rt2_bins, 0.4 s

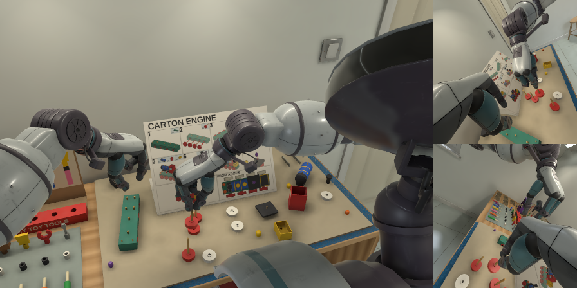R 583 160 172, 1 11 -99, 18 98 11, 0, tips 21 43 153, 25 62 154, 9 56 79. L 635 299 254, 9 -5 -99, -53 84 -9, 12, tips 21 -35 153, 24 -80 155, 9 -55 93. Base. Camera -66 326 822, 78 -28 -56, -33 -94 2

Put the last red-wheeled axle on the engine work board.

0 128 128 80 127 129 130 255 128 128 128 128 128 128 128 128 128 128 128 128 128 128 128 230 128 128 128 128 128 128 128 128 128 128 128 128
